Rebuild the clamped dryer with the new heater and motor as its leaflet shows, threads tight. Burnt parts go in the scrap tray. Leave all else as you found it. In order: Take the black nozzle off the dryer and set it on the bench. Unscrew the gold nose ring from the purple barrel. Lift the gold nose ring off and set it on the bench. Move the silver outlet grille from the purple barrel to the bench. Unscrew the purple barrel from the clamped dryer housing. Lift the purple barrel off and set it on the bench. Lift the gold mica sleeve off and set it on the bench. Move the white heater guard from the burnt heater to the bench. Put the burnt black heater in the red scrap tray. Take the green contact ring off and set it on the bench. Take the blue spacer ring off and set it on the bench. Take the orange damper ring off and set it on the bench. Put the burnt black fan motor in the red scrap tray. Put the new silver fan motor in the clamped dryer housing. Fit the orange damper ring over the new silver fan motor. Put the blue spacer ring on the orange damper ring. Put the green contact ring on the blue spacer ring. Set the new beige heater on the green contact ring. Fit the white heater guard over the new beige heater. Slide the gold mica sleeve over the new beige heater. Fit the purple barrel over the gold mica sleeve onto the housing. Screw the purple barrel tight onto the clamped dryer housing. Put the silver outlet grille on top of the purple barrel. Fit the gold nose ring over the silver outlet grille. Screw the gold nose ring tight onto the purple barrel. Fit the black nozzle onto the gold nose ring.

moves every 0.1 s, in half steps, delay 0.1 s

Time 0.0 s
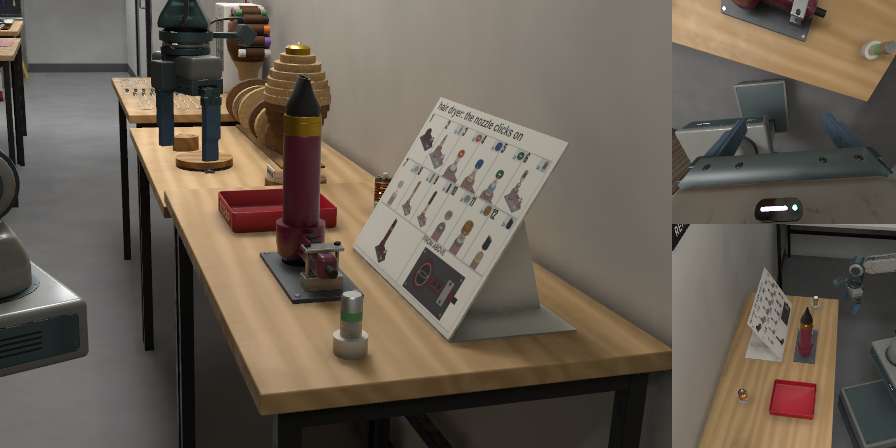C516 R452559551501600500561500421110e366478547

hold
B505500500
B519500500
B535500500
B544500500
B544500500
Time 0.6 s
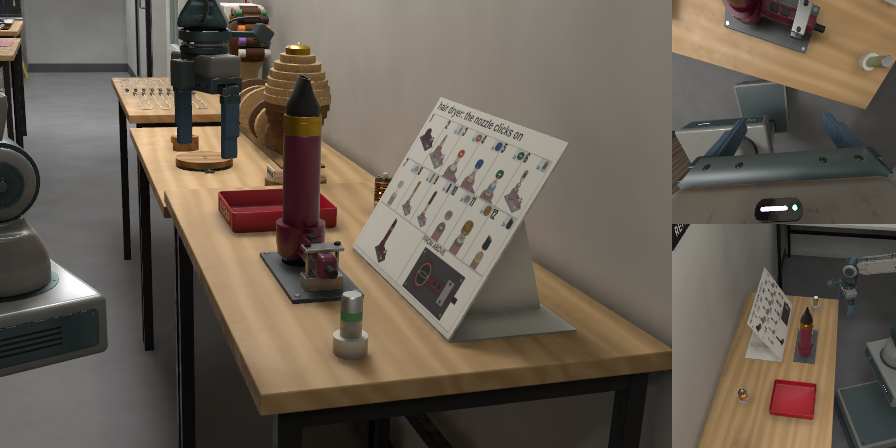C516 R462560559501600500561500421110e376478554

B535500500
B519500500
hold
hold
hold
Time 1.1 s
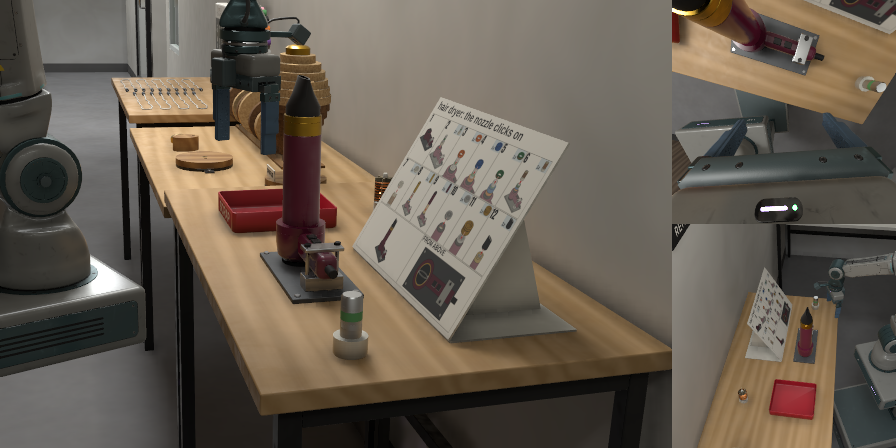C516 R469559565501600500561500421110e384478561

hold
hold
R501476503500504500500
R505450507499508502500
R512430520499512502500
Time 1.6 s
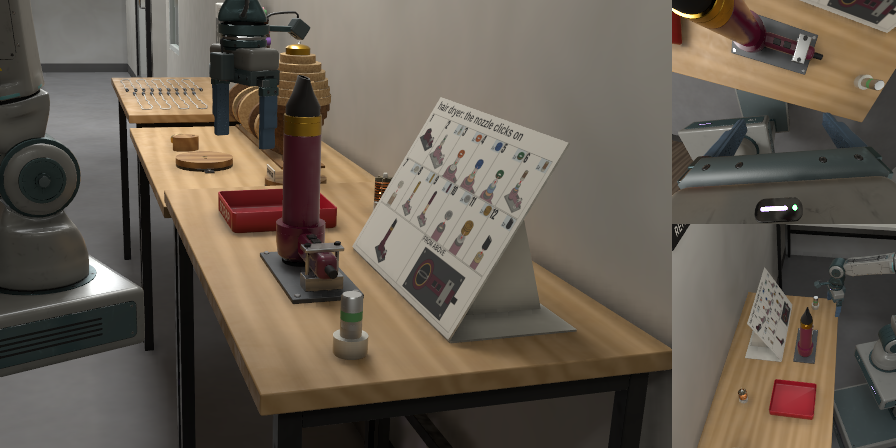C516 R469556565501600500560500420110e383478560

R521424536500514500500
R531426553500516500500
R535436562500516500500
R541450572500516500500
R545458576500516500500
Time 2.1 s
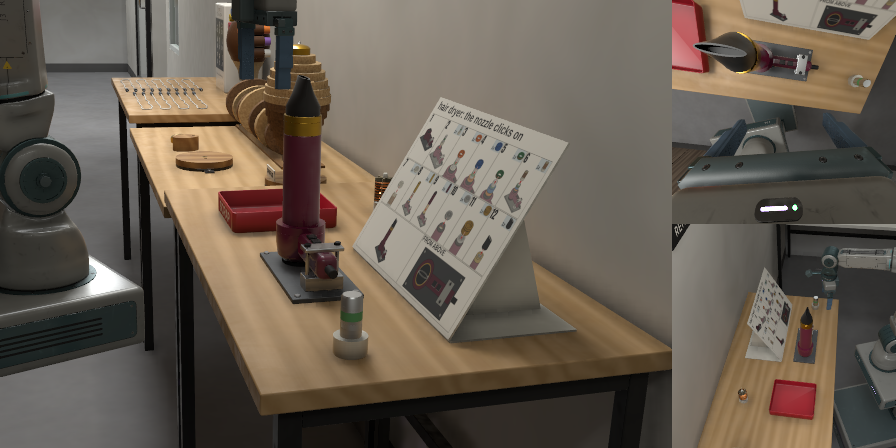C516 R477537578500600500548500412110e388478564

R548468580500514500500
R547480582500514500500
R545492581500516500500
R542502575500514500500
R531514553500510500500
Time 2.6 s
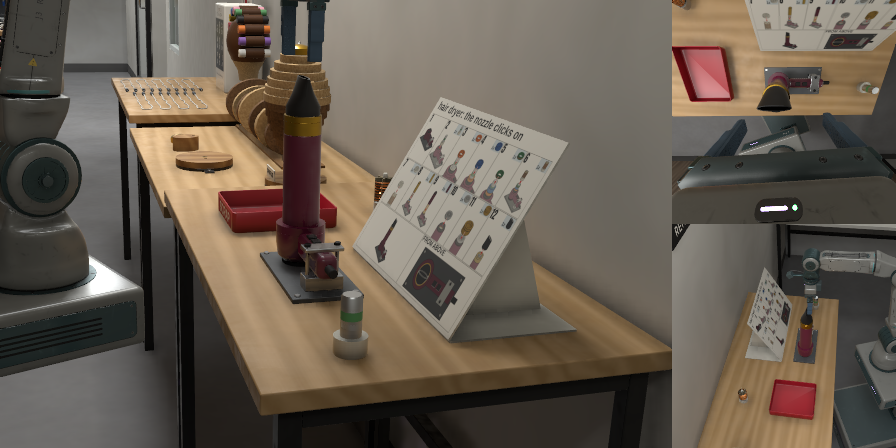C516 R489531600500600499535500406110e403478574

R518520530501506498500
R507516513503504499500
hold
R501500498500500500500
hold
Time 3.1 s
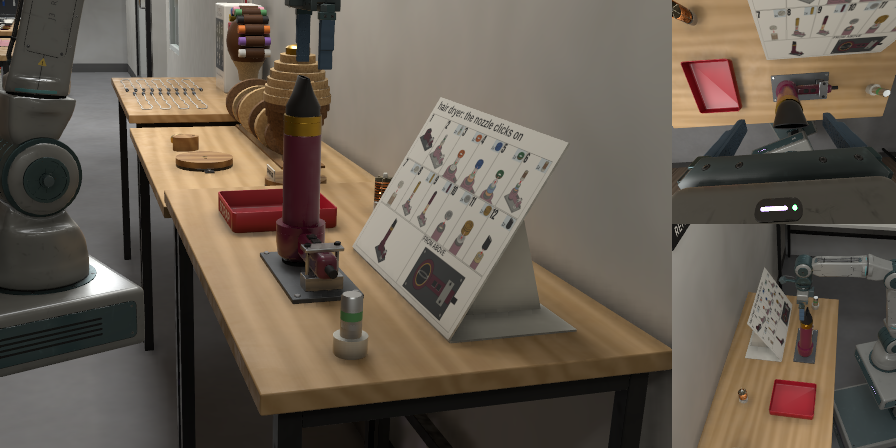C516 R492534606500600500531500405110e409479579

hold
hold
R491520491500502500469
R482540483
R483554482500504500500
R487560486
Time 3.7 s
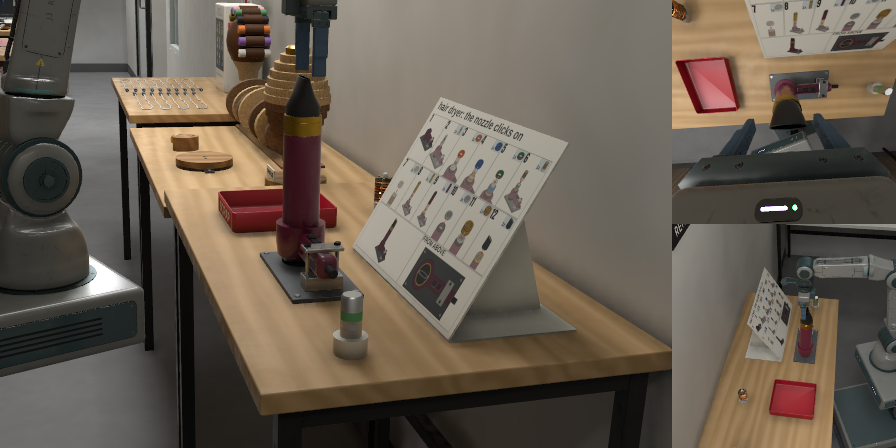C516 R490539604500600500530500405079e407479577

R495558493
R497546496
R500530500
R500514500
hold
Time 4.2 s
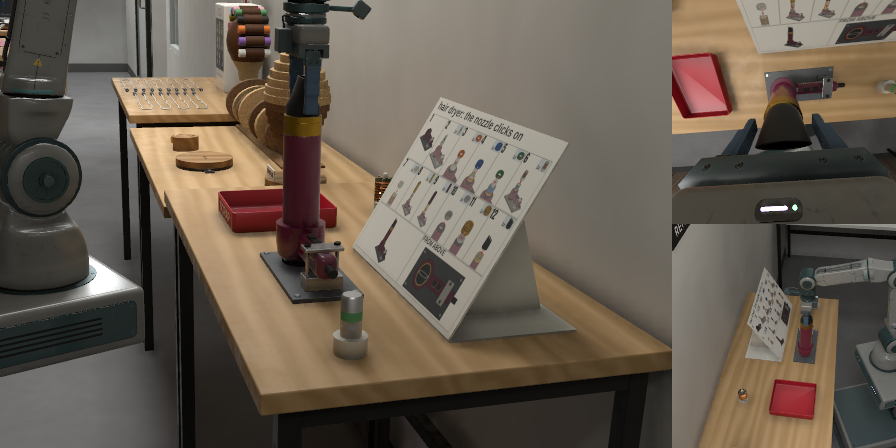C516 R489552602500600500529500404079e406479577

R500500500
R500500500501500498460
R500500500501500498460
R500500500500500500460
R500500500499500502490
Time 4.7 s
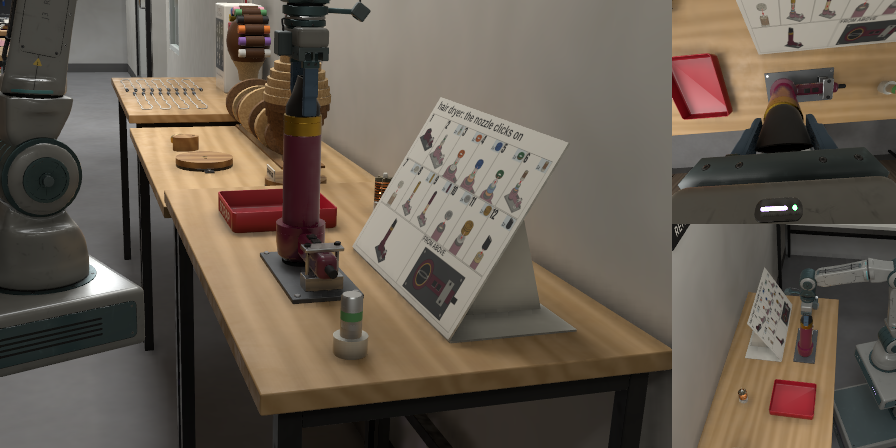C516 R489552602501600500529500404059e406479577

R500500500500500500490
R500500500500500500490
hold
hold
hold
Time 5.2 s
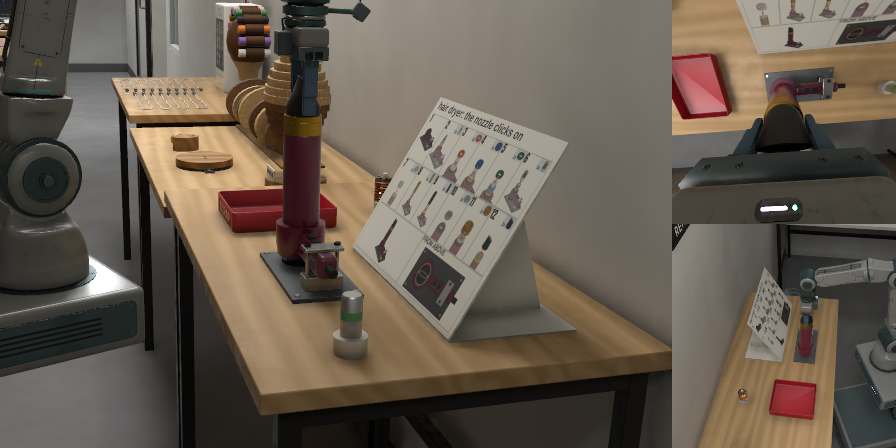C516 R489552602500600500529500404059e406479577

hold
R500492500
R500484500
R500476500
R500482500
R500490500
hold
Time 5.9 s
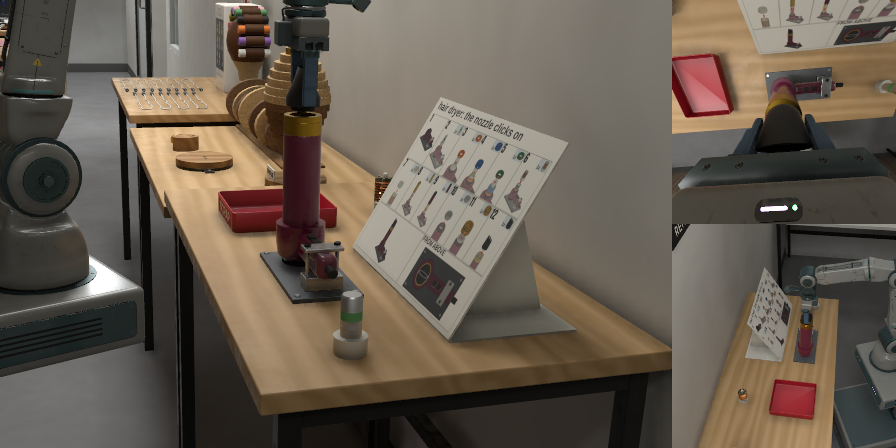C516 R489548602500600500529500404059e405478576

hold
hold
R500484487
R501472469
R499484438
R501506414
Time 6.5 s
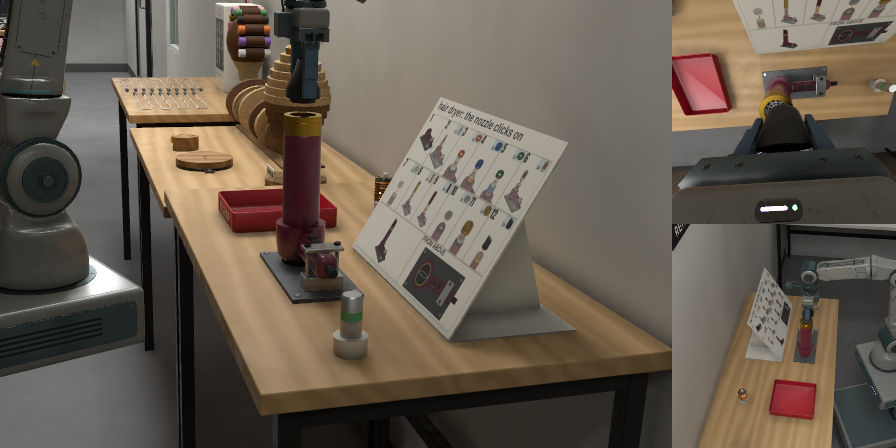C516 R489545597501600500529500404059e404478575

R501526401
R501540401
R501550405500500500500
R502556408
R502562412
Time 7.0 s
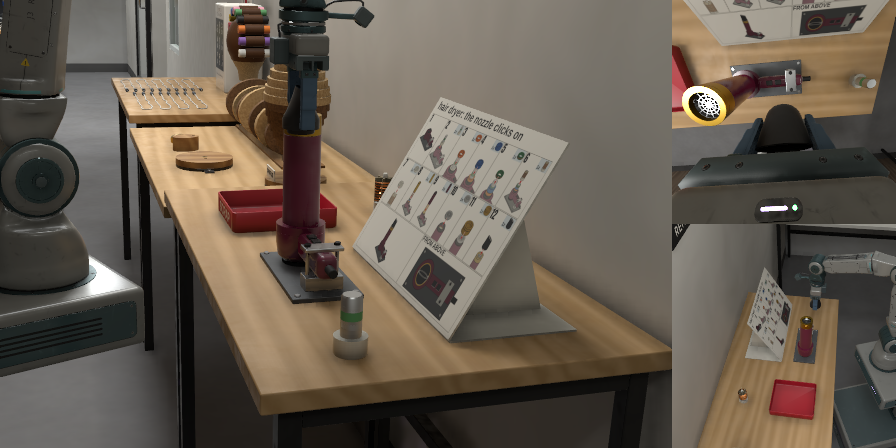C516 R489554571500600500529500404059e403478571

R501566417
R501572421
R500578428500500500500
R501584435
R502590442
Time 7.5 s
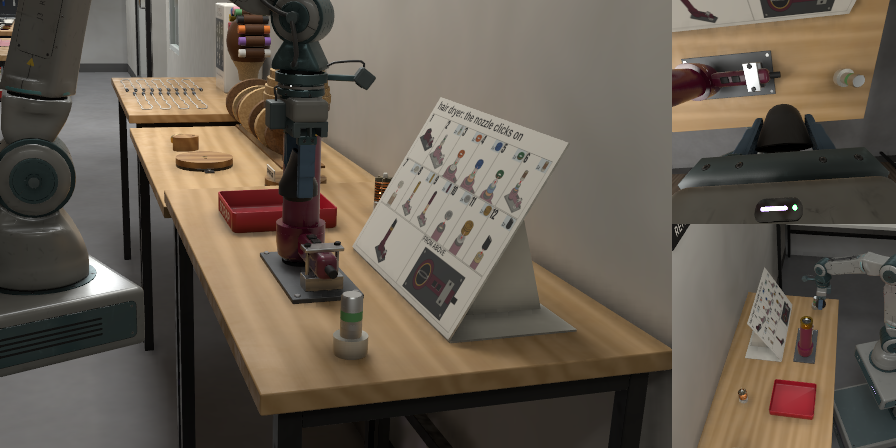C516 R490574550500600501529501404059e411479572

R500594450
R499598459
R500600470
R501600478
R499584488
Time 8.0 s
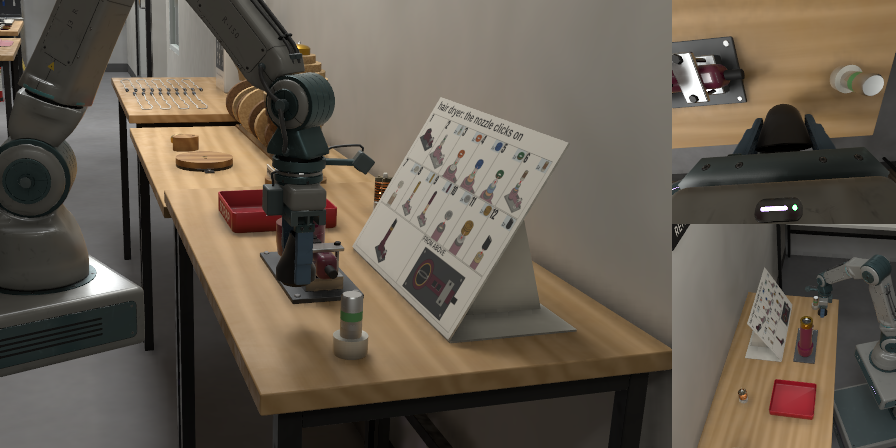C516 R490601538500600500529500404059e429485572

R500562496
R500538500
R500518500
R499506502
hold
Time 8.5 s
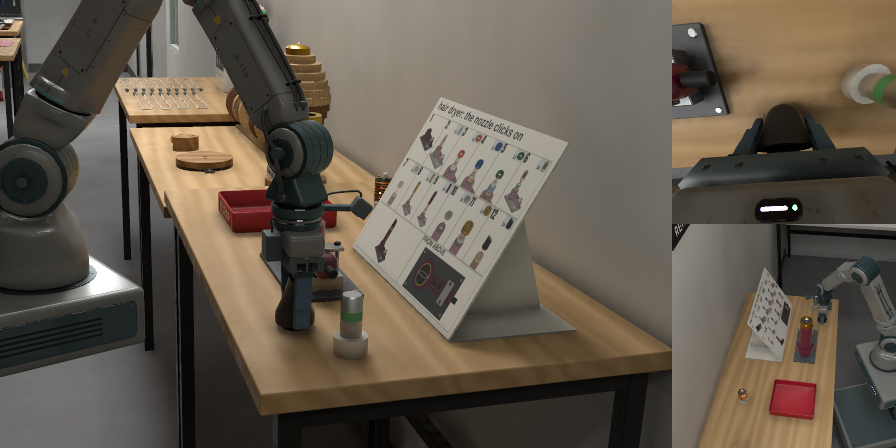C516 R490613537500600500528500404059e440490570

hold
hold
R500500500502500501521
hold
hold
hold
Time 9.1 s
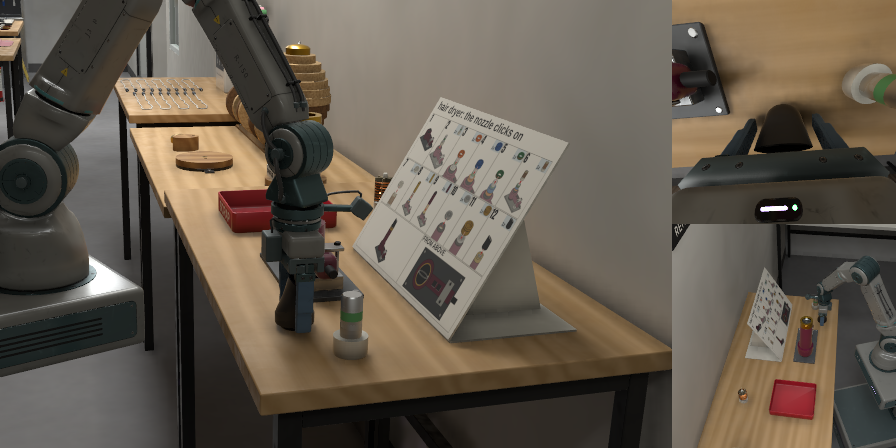C516 R490613537500600500528500404080e440490570

R500486500
R500458500
R500434500
R500422500
R500414504
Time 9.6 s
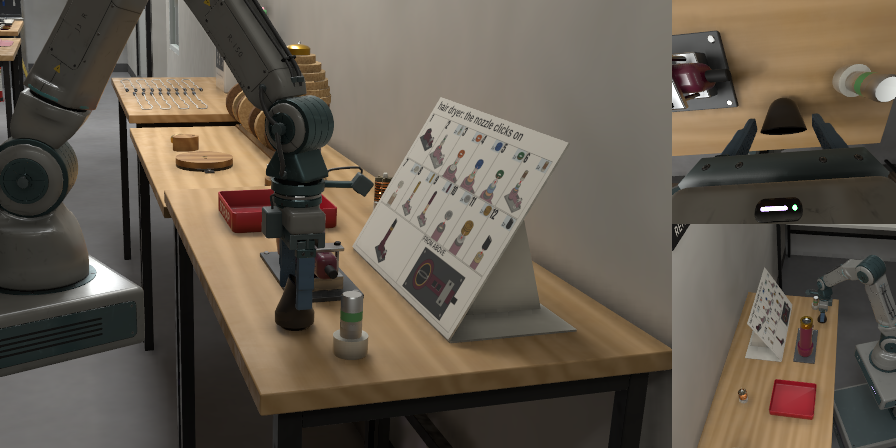C516 R490603537500600500529500404080e434487571

R501404512
R500402525
R501406537
R499412549
R498416558
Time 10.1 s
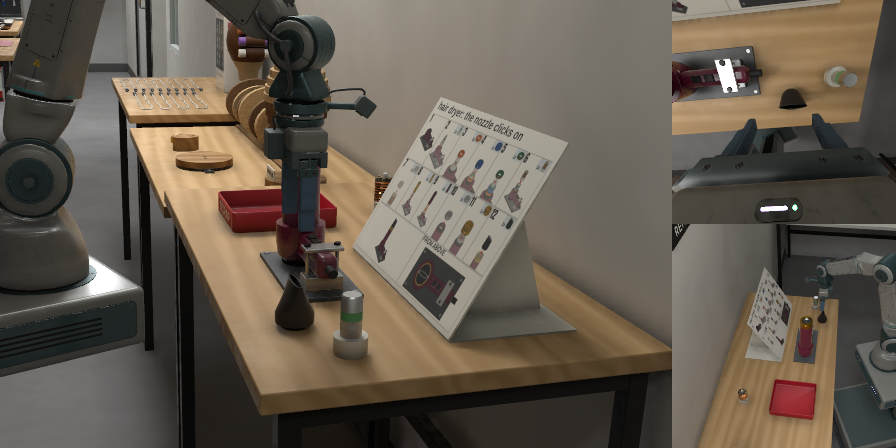C516 R490578543500600500528500404080e417481571

R500422568
R501428573
R500434580
R500438584500500500500
R499444586
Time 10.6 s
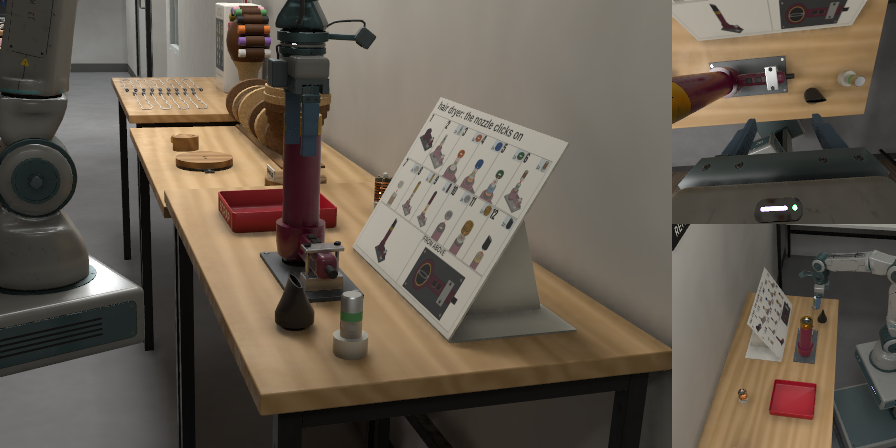C516 R490557563500600500528500404080e405478571

R499450590
R499460595
R500468598
R501482596500500500500
R499498590
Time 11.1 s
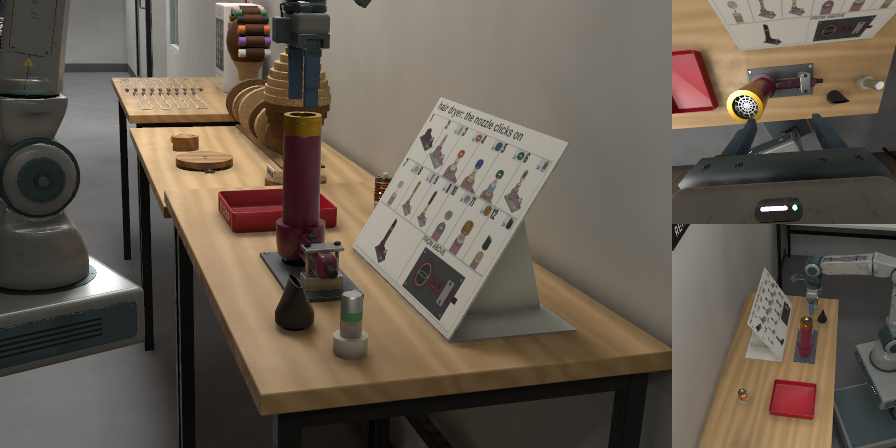C516 R489546588500600500529500404080e403478573

R500522572
R500546543
R499558520
R499554506
R499540502
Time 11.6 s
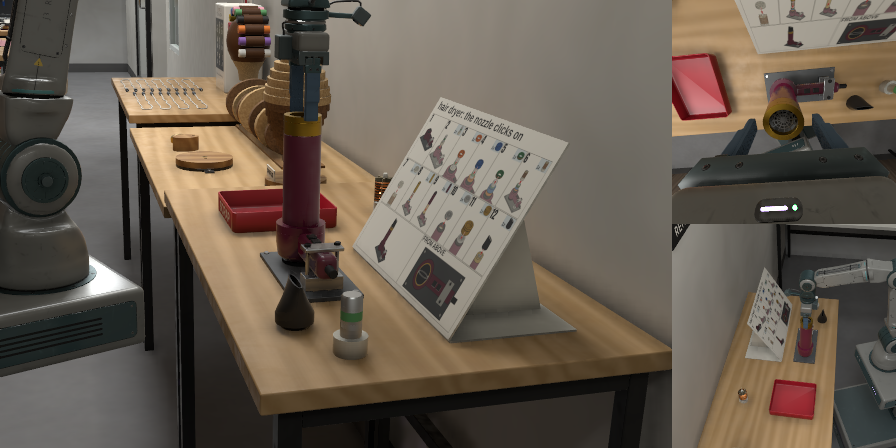C516 R489555602500600500528500404080e406479577

R501522498
R501508498
hold
hold
R500500500500500500460
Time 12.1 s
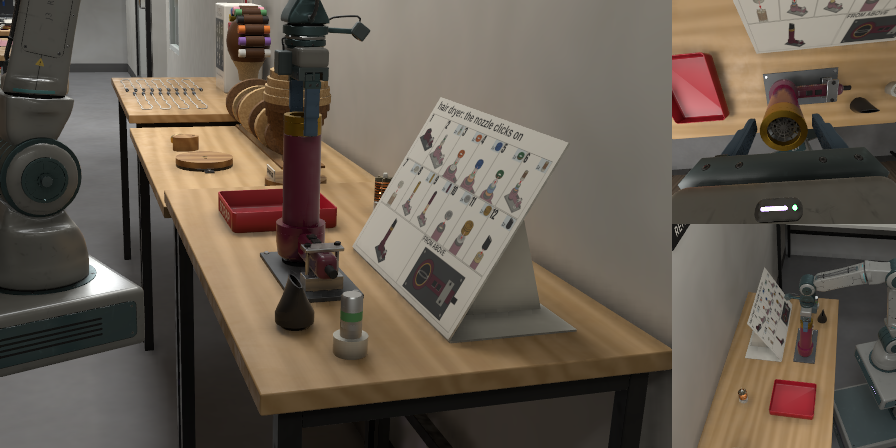C516 R489560602500600500528500404080e407479577

R500500500500500500460
R500500500500500500460
R500500500500500500490
R500500500500500500490
R500500500500500500490
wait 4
R500500500500478500500
R500500500500452500500
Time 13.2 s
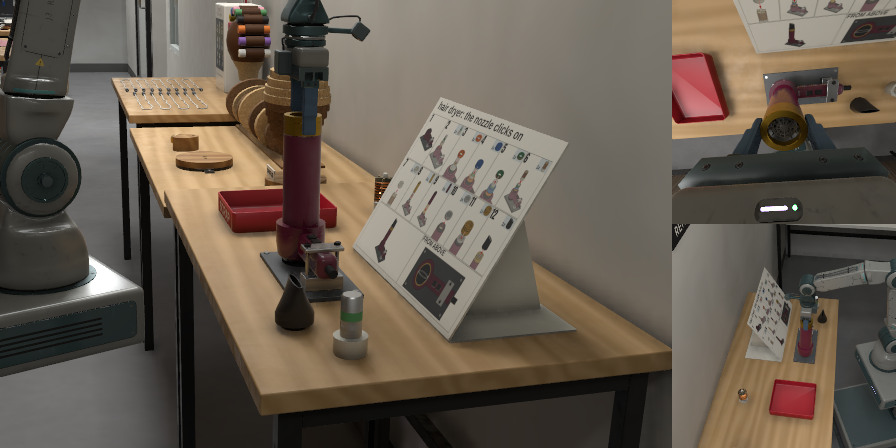C516 R489560602500600500530500405059e407479577

R500500500500424500500
R500500500500404500500
R500500500500396500500
R500500500500396500500
R500500500499396502500
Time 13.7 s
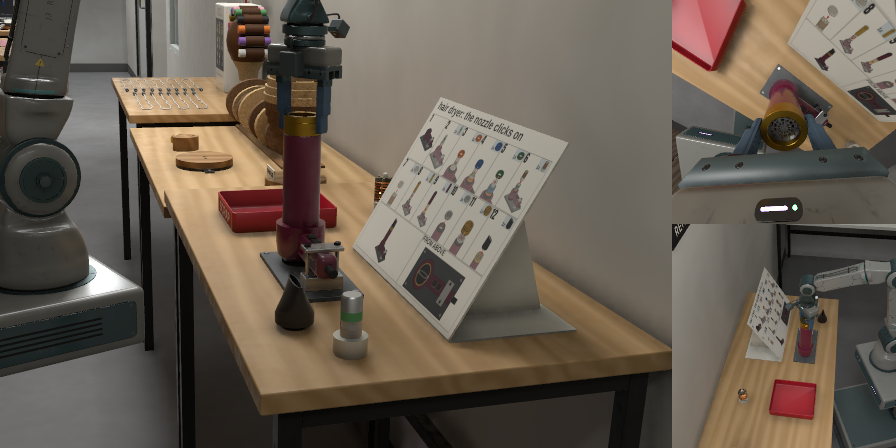C516 R489560602501600500589500454059e407479577

R500500500499396502500
R501500498501396503500
R501500498501396503500
R501500498499398502500
R500500500499398502500
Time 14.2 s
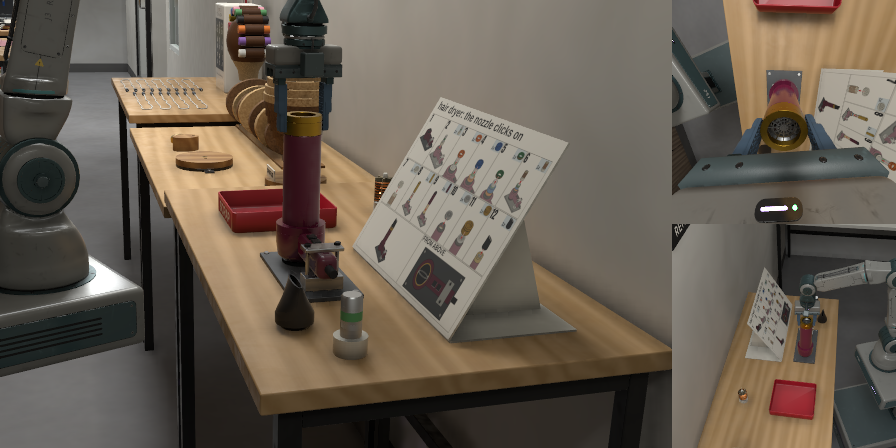C516 R489560602501600500588499548059e407479577

R501500498499396502500
R501500498499396502500
R502500501499396502500
R502500501499402502500
R503500499499440502500
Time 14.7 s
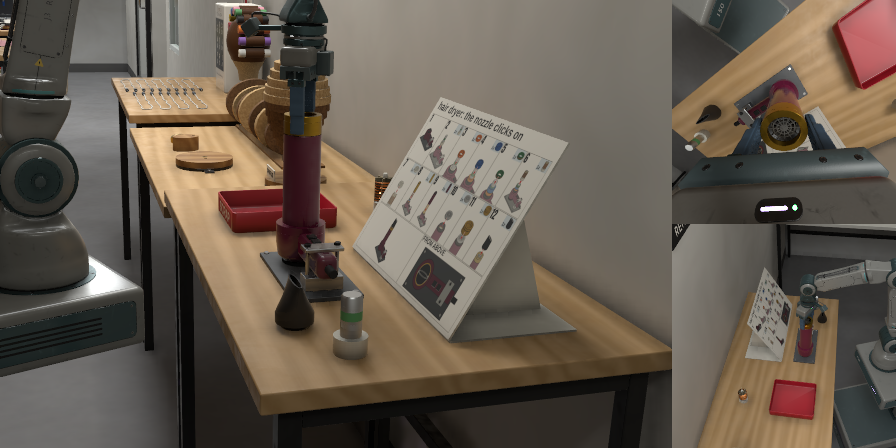C516 R489560602501600501503499600059e407479576

R503500499499478502500
hold
hold
R500500500500500500500
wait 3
R502500501500500500515
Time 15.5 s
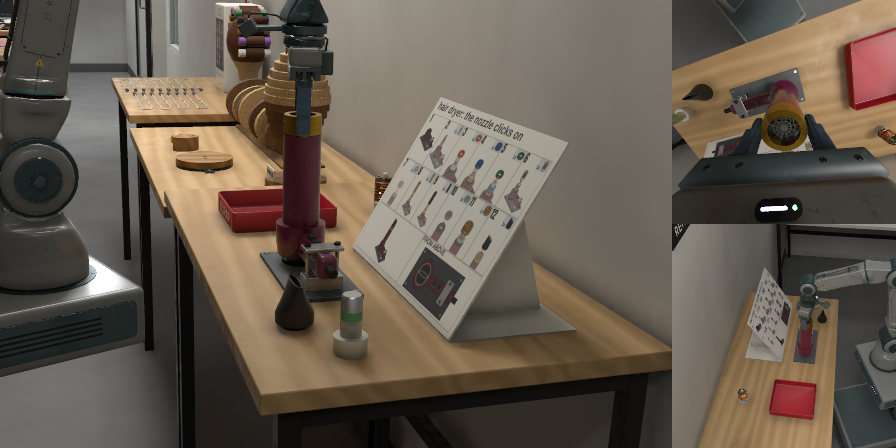C516 R489560602501600501492499600059e407479576

hold
hold
hold
R498500499500504500500
R501500498499536502500
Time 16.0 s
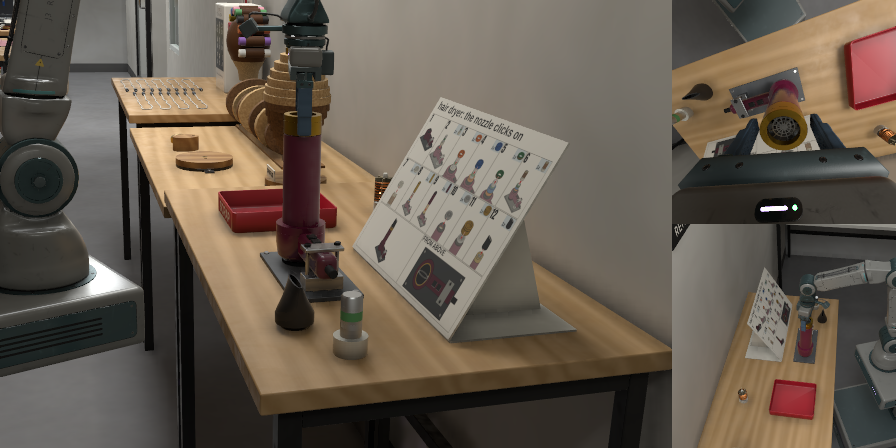C516 R489560602501600501492499600074e407479576

R501500498497576501500
R500500500498600499500
R500500500500604500500
R500500500500604500500
R500500500500604500500
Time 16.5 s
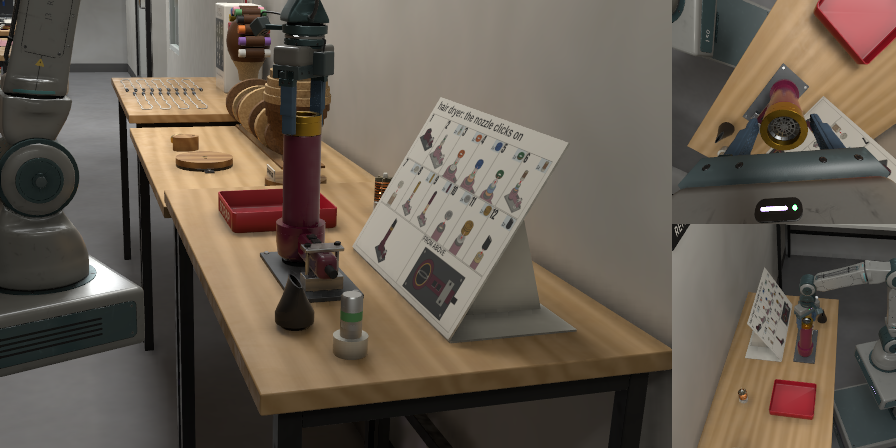C516 R489559602500600500556500583074e408479577

R499498502498604499500
R500500500498604499500
R500502500500604500500
R500500500500604500500
R500498500500604500500
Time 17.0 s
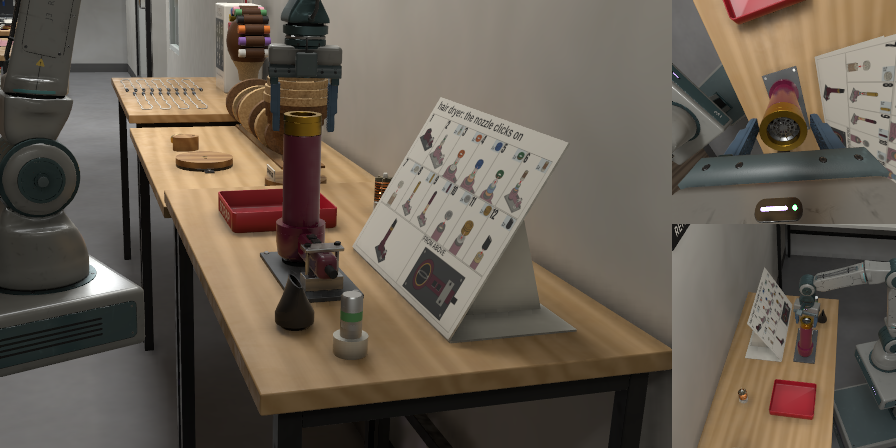C516 R489560602500600500600500500074e407479577

R500500500500604500500
R500500500500604500500
R500500500498604499500
R500500500498604499500
R501500498500604500500
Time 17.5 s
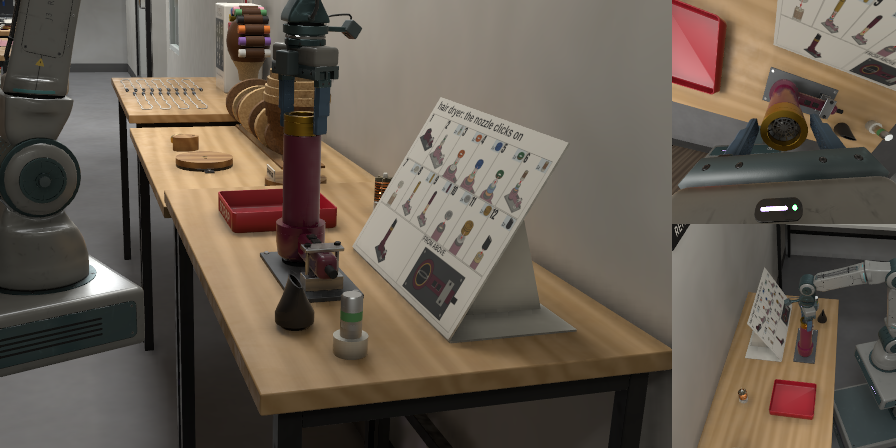C516 R489560602500600500556500417074e407479577

R500500500500602500500
R500500500500602500500
R500500500500604500500
R500500500500604500500
R500500500498604499500
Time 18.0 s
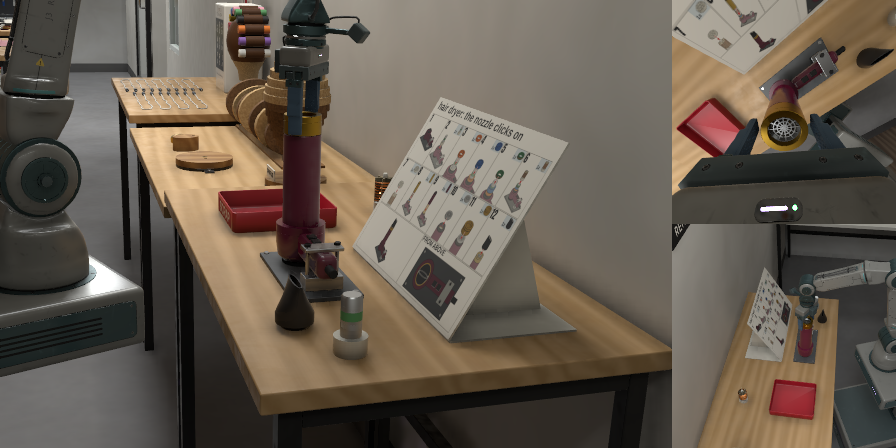C516 R489560602500600500464500407074e407479578

R500500500498604499500
R498500499501604498500
R500500500501604498500
R500498500500604500500
R500500500500604500500
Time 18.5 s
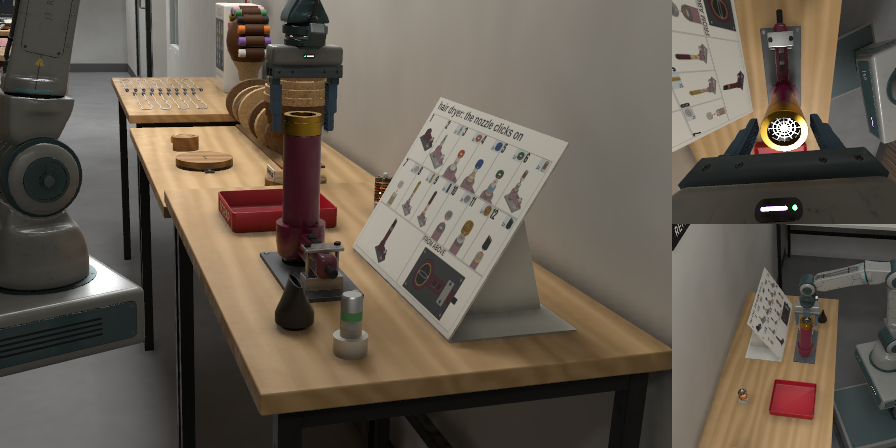C516 R489560602500600500402501478074e407479578

R500500500500604500500
R500500500498604499500
R500500500498604499500
R500500500500600500500
R500500500500568500500
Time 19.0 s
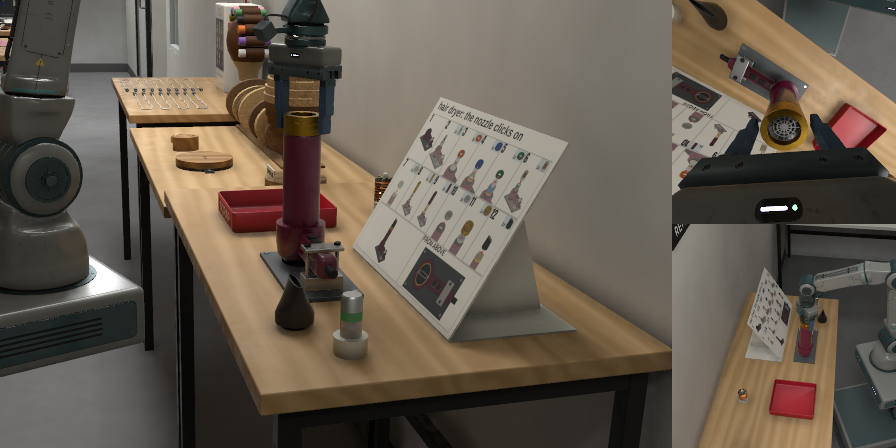C516 R489560602500600500427500568074e407479578

R500500500500528500500
hold
R500498500500500500477
hold
hold
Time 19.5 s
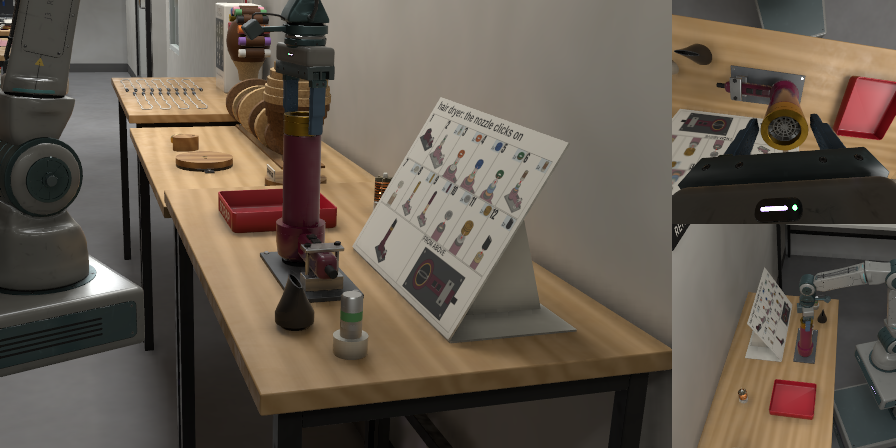C516 R489559602500600500451500587070e407479578

hold
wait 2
R500500500500454500500
R500500500500408500500
R500500500500390500500
R500500500502388501500
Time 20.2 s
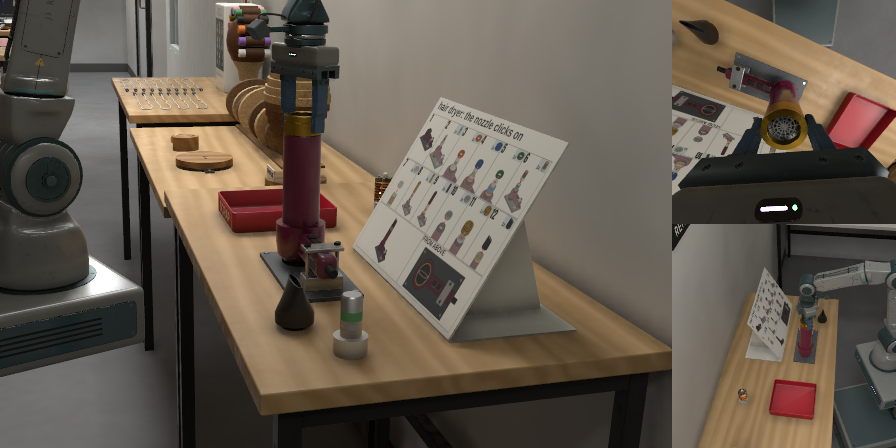C516 R489559602500600500425500566059e407479578

R500500500502388501500
R500500500502388501500
R501500498501388503500
R501500498501388503500
R501500498501390503500
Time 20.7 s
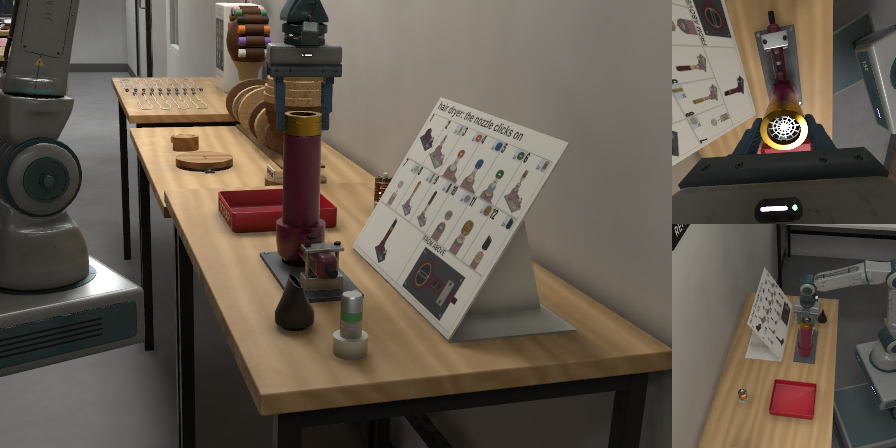C516 R489559602501600500405501469059e407479578

R501500498499390502500
R501500498499388502500
R501500498499388502500
R501500498499388502500
R501500498499388502500
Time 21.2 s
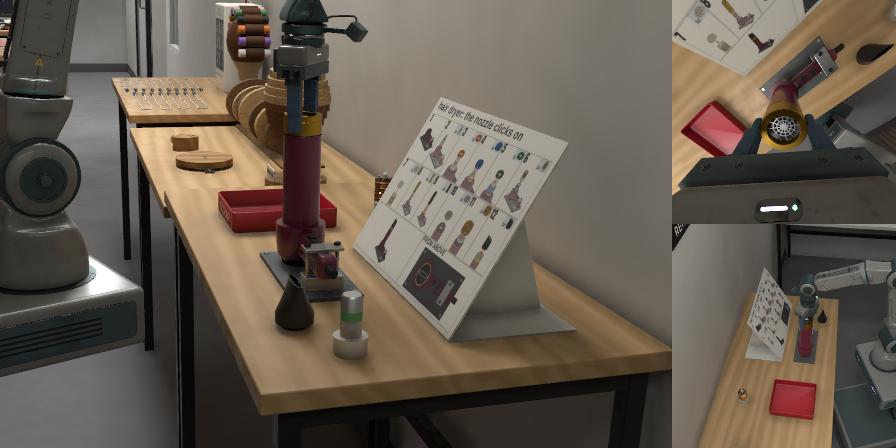C516 R489559602501600501479501402059e407479577

R501500498499388502500
R500500500499390502500
R500500500499390502500
R502500501500388500500
R502500501500388500500
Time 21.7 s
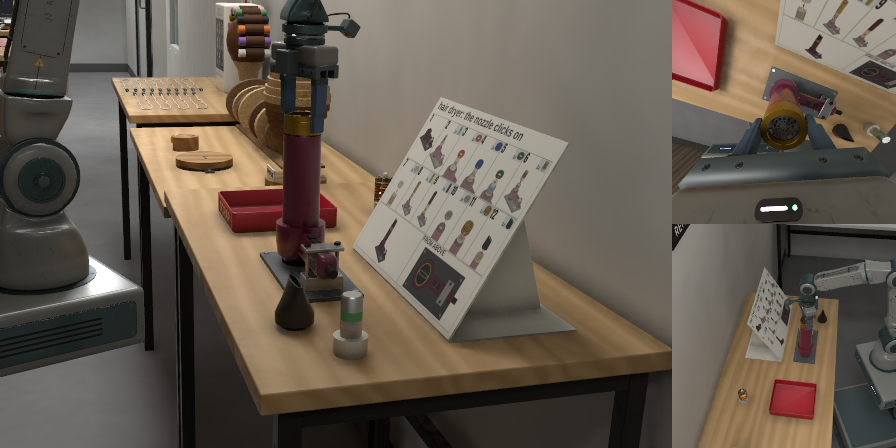C516 R489559602500600501574500432059e407479577

R500500500500388500500
R500500500500388500500
R500500500500388500500
R500500500500388500500
R500500500500388500500
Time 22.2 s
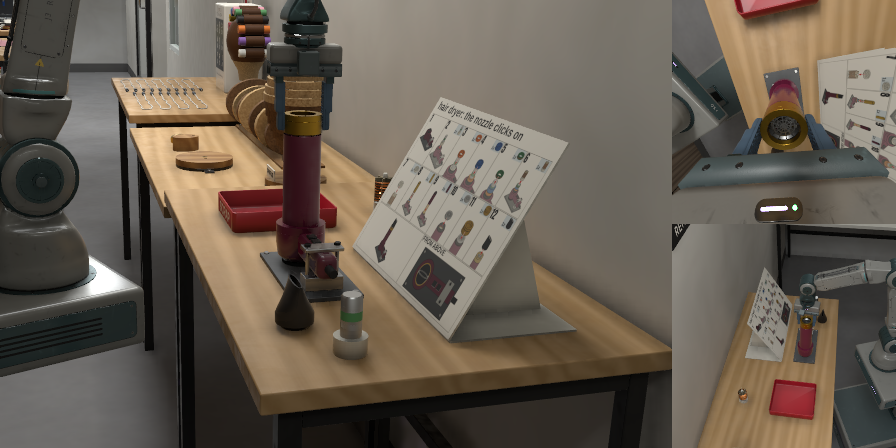C516 R489559602500600500595499530059e407479576

R500500500499390502500
R500500500499390502500
R500500500499388502500
R500500500499396502500
R500500500499434502500
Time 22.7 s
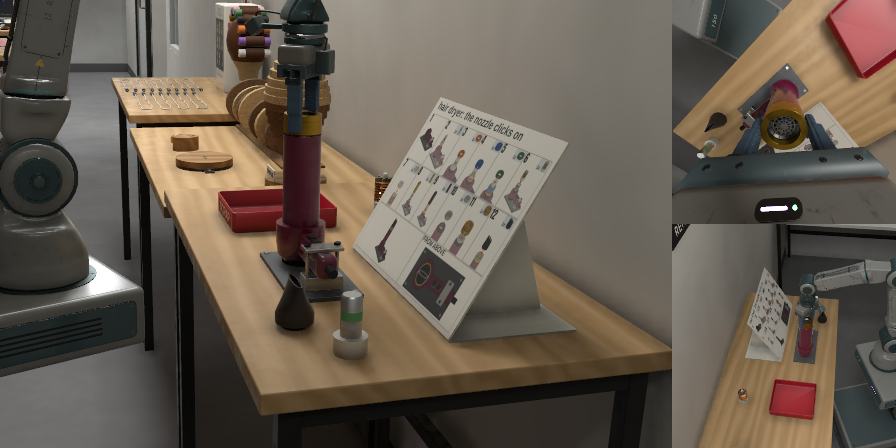C516 R489559602501600500522500597059e407479576

hold
hold
hold
R498502499499500502515
hold
